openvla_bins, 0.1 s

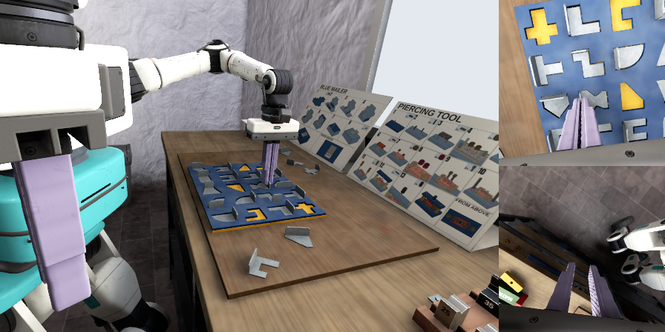R -146 85 217, -7 93 36, -70 -30 64, 24. L 50 37 768, -7 93 36, -94 6 -34, 1. Base. Camera 350, 8 -93 -36

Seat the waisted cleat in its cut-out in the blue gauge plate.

128 128 128 128 128 128 49 128 128 128 128 128 128 49 128 128 128
